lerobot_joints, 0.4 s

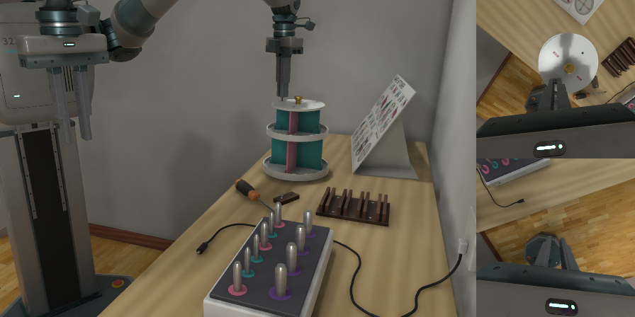R joints 100 24 -84 104 -79 98 -102, 552 -56 272, 0 0 -100, 6 -100 0, 22. L joints 121 4 101 111 65 68 153, 382 614 249, 0 0 -100, 98 -18 0, 8. Torso joints 674. Base. Camera 1252 -256 456, -74 59 -32, 63 78 -1
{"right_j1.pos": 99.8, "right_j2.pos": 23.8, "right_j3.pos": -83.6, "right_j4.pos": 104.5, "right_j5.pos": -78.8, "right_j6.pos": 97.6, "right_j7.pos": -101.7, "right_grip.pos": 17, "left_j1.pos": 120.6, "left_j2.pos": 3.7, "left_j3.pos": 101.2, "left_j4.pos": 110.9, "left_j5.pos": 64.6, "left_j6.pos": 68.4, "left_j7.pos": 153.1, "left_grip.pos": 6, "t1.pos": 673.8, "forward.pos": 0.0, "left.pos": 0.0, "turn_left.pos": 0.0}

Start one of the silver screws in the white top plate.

{"right_j1.pos": 99.8, "right_j2.pos": 23.8, "right_j3.pos": -83.6, "right_j4.pos": 104.5, "right_j5.pos": -78.8, "right_j6.pos": 97.6, "right_j7.pos": -101.7, "right_grip.pos": 17, "left_j1.pos": 120.3, "left_j2.pos": 4.0, "left_j3.pos": 101.5, "left_j4.pos": 110.9, "left_j5.pos": 65.0, "left_j6.pos": 68.1, "left_j7.pos": 152.8, "left_grip.pos": 0, "t1.pos": 673.7, "forward.pos": 0.0, "left.pos": -0.1, "turn_left.pos": 0.0}
